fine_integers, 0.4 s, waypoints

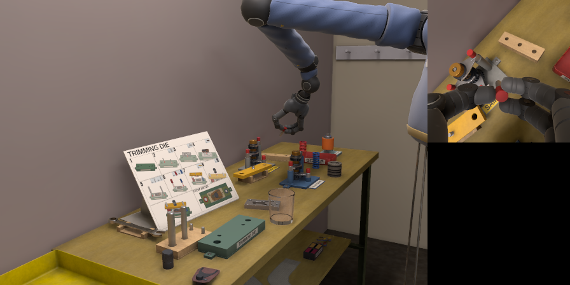R 470 -737 181, 35 -45 -82, -94 -16 -31, 4, tips 0 -15 158, 15 12 160, -15 11 159. Base. Camera 791 1246 573, 0 -98 -22, -100 1 -3
46980,-73668,18149,21389,-19625,9006,380,0,-1458,15826,1517,1210,15963,-1517,1135,15946,0,0,0

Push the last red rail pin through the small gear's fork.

43594,-62709,19456,21725,-21776,1574,0,0,-1008,15610,1517,782,15777,-1517,784,15773,-2,14,-1
